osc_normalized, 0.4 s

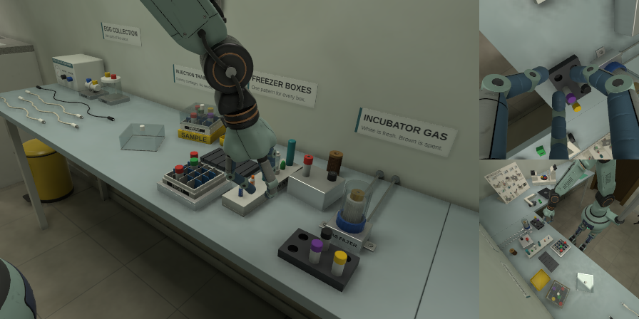R 430 -237 136, 29 -15 -95, 55 -78 29, 29, tips 0 -22 146, 20 11 146, -20 11 146. Base. Camera -2 -529 469, 68 56 -47, 65 -76 4

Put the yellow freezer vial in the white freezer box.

[0.009, -0.562, -0.048, -0.112, 0.127, 0.221, 0.59, 0.000, 0.000, 0.000, 0.000, 0.000, 0.000, 0.000, 0.000, 0.000, 0.000, 0.000, 0.000]
